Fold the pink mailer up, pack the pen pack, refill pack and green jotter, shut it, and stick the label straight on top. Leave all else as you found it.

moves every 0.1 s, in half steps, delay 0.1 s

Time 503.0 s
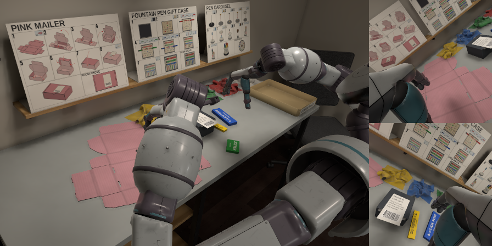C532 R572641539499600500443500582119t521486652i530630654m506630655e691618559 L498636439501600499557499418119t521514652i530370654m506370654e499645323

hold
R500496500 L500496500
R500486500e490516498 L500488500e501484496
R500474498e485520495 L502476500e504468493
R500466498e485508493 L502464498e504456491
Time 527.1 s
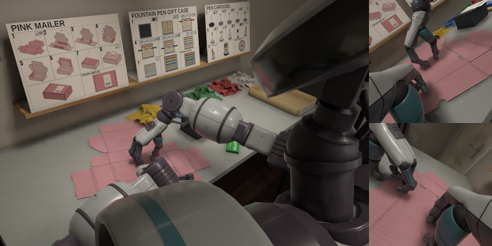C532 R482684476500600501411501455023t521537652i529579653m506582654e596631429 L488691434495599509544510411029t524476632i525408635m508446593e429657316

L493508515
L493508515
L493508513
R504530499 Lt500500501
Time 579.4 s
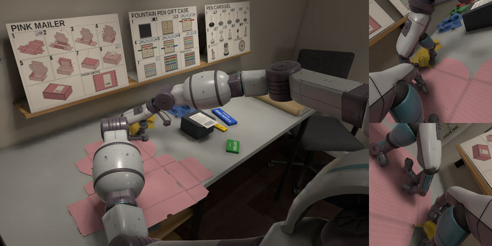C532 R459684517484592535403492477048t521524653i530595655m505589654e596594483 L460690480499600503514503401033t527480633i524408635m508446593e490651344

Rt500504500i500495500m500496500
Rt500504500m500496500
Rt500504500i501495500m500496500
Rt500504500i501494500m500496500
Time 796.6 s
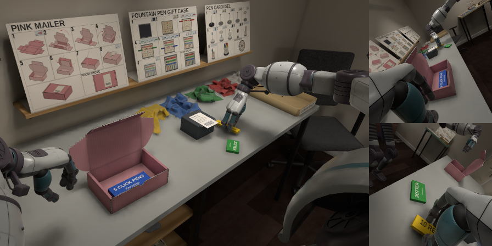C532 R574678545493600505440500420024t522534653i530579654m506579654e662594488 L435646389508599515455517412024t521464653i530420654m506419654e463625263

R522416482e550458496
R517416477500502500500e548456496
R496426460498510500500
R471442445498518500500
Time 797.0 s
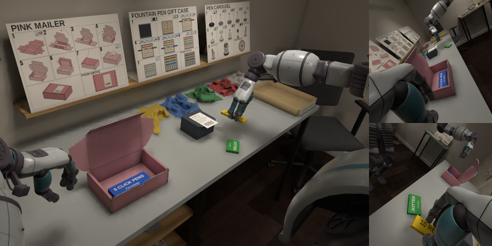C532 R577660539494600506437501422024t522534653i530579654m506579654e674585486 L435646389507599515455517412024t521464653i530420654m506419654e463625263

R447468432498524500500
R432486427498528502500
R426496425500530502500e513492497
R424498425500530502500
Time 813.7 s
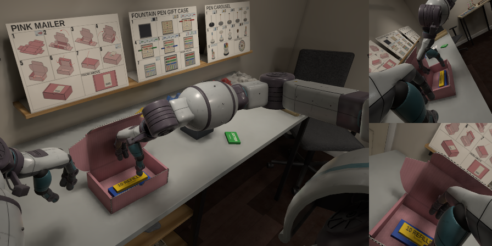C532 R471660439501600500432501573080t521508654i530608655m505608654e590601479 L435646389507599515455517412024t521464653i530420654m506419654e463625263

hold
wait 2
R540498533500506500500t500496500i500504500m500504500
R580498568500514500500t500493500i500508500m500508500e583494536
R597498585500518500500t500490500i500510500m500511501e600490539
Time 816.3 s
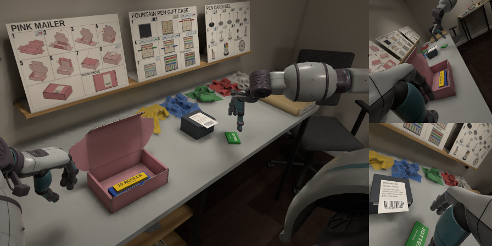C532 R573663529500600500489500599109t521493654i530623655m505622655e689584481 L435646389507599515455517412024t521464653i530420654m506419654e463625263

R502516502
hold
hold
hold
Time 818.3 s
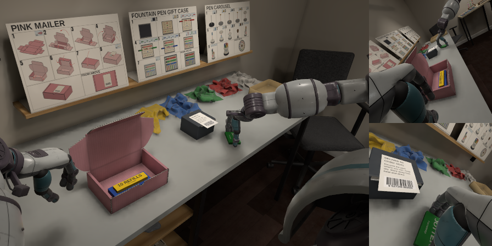C532 R573685531500600500490500599090t521502653i530614655m506610654e684591482 L435646389507599515455517412024t521464653i530420654m506419654e463625263

Rt500499500m500495500
Rm500495500
R500500500m500495500
Rm500495500
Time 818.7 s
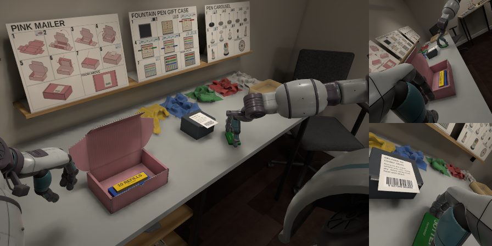C532 R573685531500600500490500599090t521501653i530616655m506606654e684591482 L435646389507599515455517412024t521464653i530420654m506419654e463625263

Rm500495500
Rt500504500i500498500m500499500
Rt500506500i500497500
Rt500502500i500499500
Rt500498500i500502500m500499500
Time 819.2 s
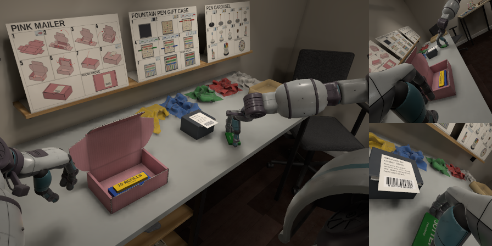C532 R573685530500600500490500599087t521502653i530613655m506605654e684591482 L435646389507599515455517412024t521464653i530420654m506419654e463625263

Rt500497500i500503500m500501500
Rt500497500i500503500
Ri500503500m500502500
Rt500497500i500504500m500504500
Rt500494500i500506500m500510500
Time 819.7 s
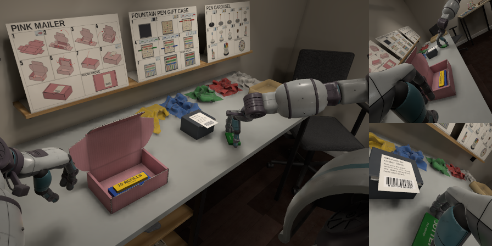C532 R573685531500600500490500599093t521498653i530618655m506606654e684591482 L435646389507599515455517412024t521464653i530420654m506419654e463625263

Rt500493500i500506500m500517500
Rt500496500i500503500m500520499
Rt501500500m500517499
Rt500502500i500498500m500506500
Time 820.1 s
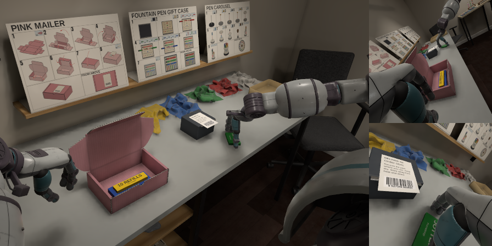C532 R573685531500600500490500599114t521492653i530624655m506628654e684591482 L435646389507599515455517412024t521464653i530420654m506419654e463625263

Ri500499500m500496501
Rm500493501
hold
Rm500497500
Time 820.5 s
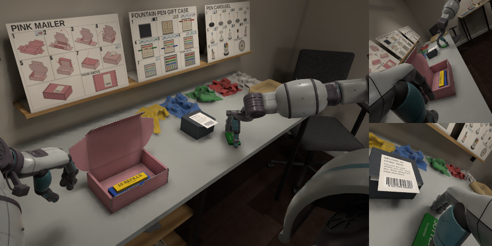C532 R573685531500600500490500599110t521493653i530623655m506625654e684591482 L435646389507599515455517412024t521464653i530420654m506419654e463625263

Rm500498500
R500494500m500498500
R500464500
R498432500
R498418500m500501500
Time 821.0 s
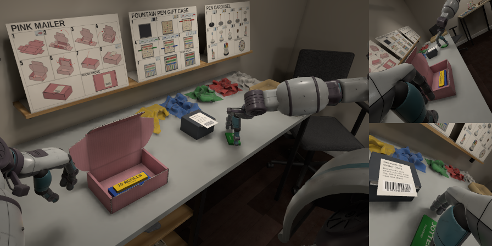C532 R573679531500600500490500599109t521493653i530623655m506622654e685590481 L435646389507599515455517412024t521464653i530420654m506419654e463625263

R500416498
R502418492498502500500
R501430486498504500500e511476498
R503492486e502490500
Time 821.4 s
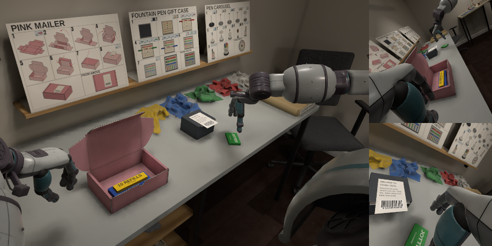C532 R574660529500600500491500600110t521493653i530623655m506623654e689584480 L435646389507599515455517412024t521464653i530420654m506419654e463625263

R502548490
R503552496
R500520502
R500502500
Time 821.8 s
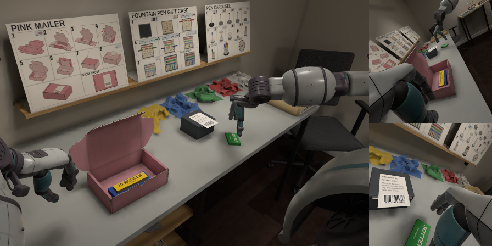C532 R574667528500600500492500600110t521493653i530623655m506623654e688585481 L435646389507599515455517412024t521464653i530420654m506419654e463625263

hold
hold
hold
R499532504t500504500i500497500m500496500
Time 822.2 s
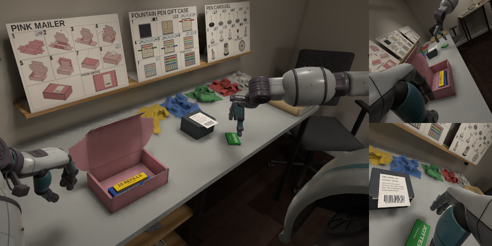C532 R574667527500600500491500600110t521493653i530623655m506623654e688585481 L435646389507599515455517412024t521464653i530420654m506419654e463625263

R497560505t500506500i500495500m500495500
R497566504m500495500
R497554504502500500500i500499500m500499500
R502548502t500507501i500496501m500497500
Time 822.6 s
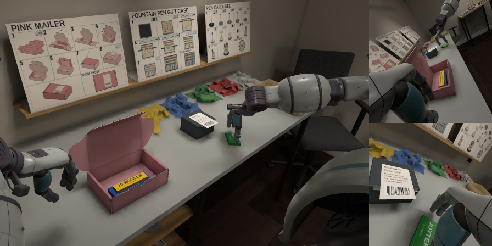C532 R573678528501600499491501600099t521499653i530618655m506618654e686589481 L435646389507599515455517412024t521464653i530420654m506419654e463625263

R500540500t500501500i500499500m500499500
R500522500t500499500
hold
hold
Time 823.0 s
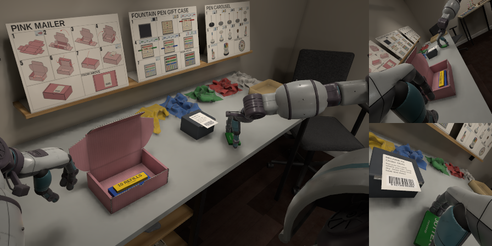C532 R573685529500600500492500600096t521500653i530617655m506616654e684592481 L435646389507599515455517412024t521464653i530420654m506419654e463625263

hold
Rt500503500i500497500m500496500
R500500500t500504500i500496500m500495500
Rt500504500i500496500m500495500
Rt500504500i500496500m500495501
Rt500504500i500496500m500495501
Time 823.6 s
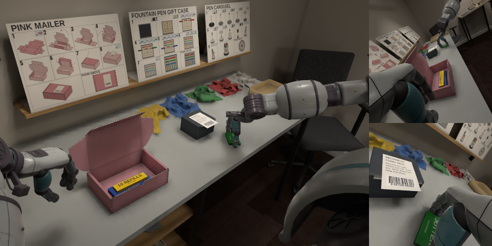C532 R573685529500600500492500600089t521504653i530613655m506612654e684592481 L435646389507599515455517412024t521464653i530420654m506419654e463625263

Rt500504500i500496500m500495500
Rt500504500i500496500m500495500
Rt500499500i500496500m499500500
Rt500505500i500497500m500498500
Rt501512500i500494500m500496499
R500498500t501518500i500491500m500494499e500492502
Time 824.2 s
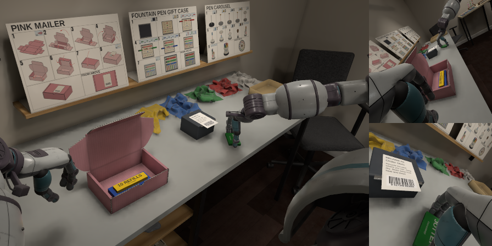C532 R573685529500600500492500600082t521506653i530608655m506609655e684592481 L435646389507599515455517412024t521464653i530420654m506419654e463625263

R500478500e502484502
R500452500t500518500i500489500m500493500
R500422500
R495402497500498500500
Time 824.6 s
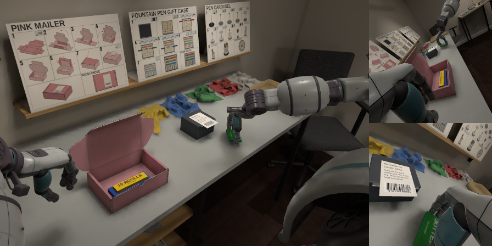C532 R573675529500600500492500600080t521508654i530608655m506608655e686588481 L435646389507599515455517412024t521464653i530420654m506419654e463625263

R482400486498490500500t501517499
R467414473498480500500
R451446459500470500500
R443474451500464500500e482492508
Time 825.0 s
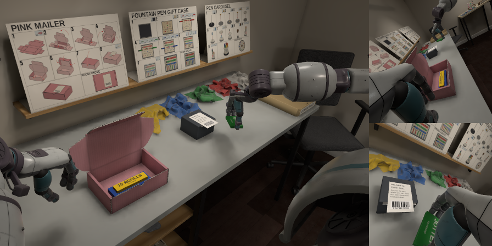C532 R569658524500600500481500598080t521508653i530608655m506608655e688584481 L435646389507599515455517412024t521464653i530420654m506419654e463625263

R439494449498462500500
R437498448498462500500
R440500447498462500500
R441500449500462502500
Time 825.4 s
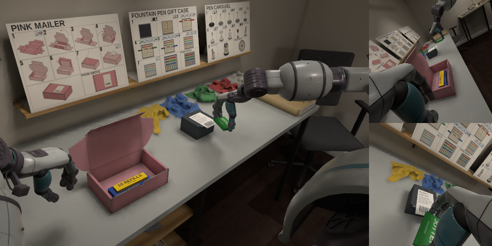C532 R554656511501600500451501587080t521508653i530608655m506608655e682585483 L435646389507599515455517412024t521464653i530420654m506419654e463625263

R439502449500462502500
R440502447498462502500e467502512
R440502447498462502500
R441500449500462502500
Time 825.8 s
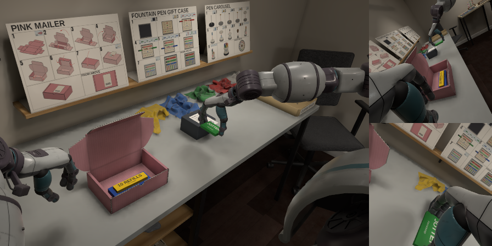C532 R542656501501600500431500572080t521508653i530608655m506608655e677586485 L435646389507599515455517412024t521464653i530420654m506419654e463625263

R440502447500462502500
R439500449498464502500
R441500449498464500500e452502513
R439500449500462500500e450500512
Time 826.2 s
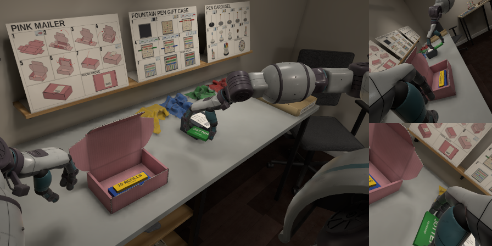C532 R529656490501600500413500549080t521508653i530608655m506608655e668588488 L435646389507599515455517412024t521464653i530420654m506419654e463625263

R440500447500462502500e449502510
R442500447498462502500
R441500449498462500500
R439500449500462500500
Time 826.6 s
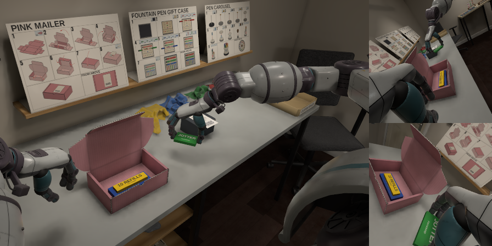C532 R516656478501600500402501522080t521508653i530608655m506608655e656588490 L435646389507599515455517412024t521464653i530420654m506419654e463625263

R439500449500464502500
R439500449498462502500e434500505
R439500449498462500500e430500502
R439500449500462500500e427504499
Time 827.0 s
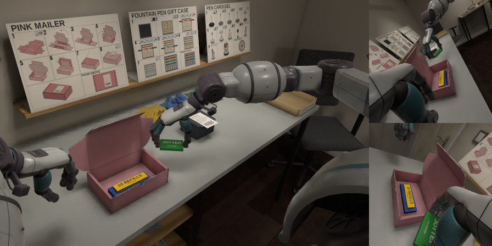C532 R502656467501600500400501493080t521508653i530608655m506608655e642589491 L435646389507599515455517412024t521464653i530420654m506419654e463625263

R439500449500464502500e427504497
R439502449498464502500
R439498449498462500500
R440500447500462500500
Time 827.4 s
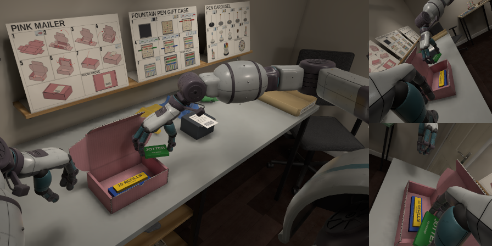C532 R489657455500600500406500465080t521508653i530608655m506608655e625591491 L435646389507599515455517412024t521464653i530420654m506419654e463625263

R440500447500462502500
R441502449500464500500e417512479
R444512454500466500500e419512475
R449520459500470500500e428518473
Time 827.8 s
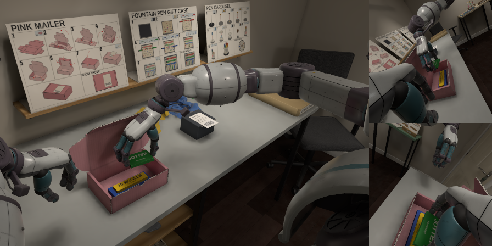C532 R474658442500600500422500438080t521508653i530608655m506608655e603594485 L435646389507599515455517412024t521464653i530420654m506419654e463625263

R471516474500482500500
R491506492
hold
hold
